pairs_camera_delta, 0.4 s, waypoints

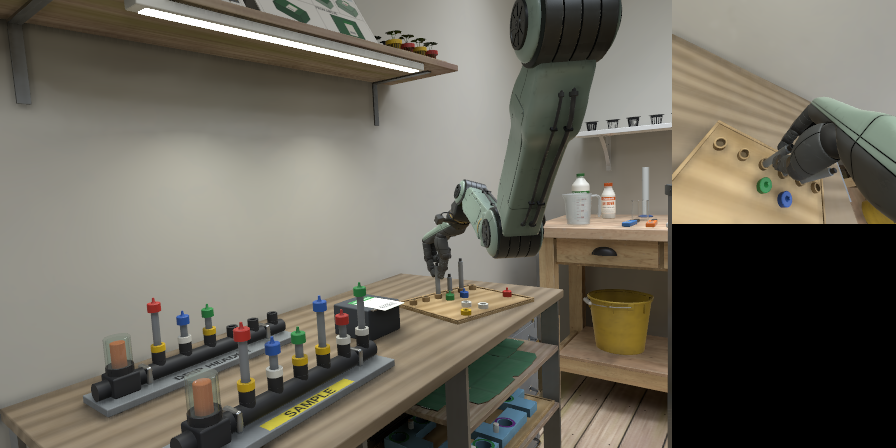R 295 139 1410, 4 99 13, -43 -10 89, 0, tips 20 42 149, 22 70 150, 8 52 88, -13 49 78. Base. Camera 378, -6 -99 -10

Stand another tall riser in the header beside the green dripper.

position x=-9 y=-48 z=-9 grip=-1 thumb thumb_x=+2 thumb_y=+17 thumb_z=-6 index index_x=+3 index_y=-14 index_z=-6 middle middle_x=+0 middle_y=+0 middle_z=-7 ring ring_x=+0 ring_y=+0 ring_z=-6 | base forward=+0 left=+0 turn_left=+0.0
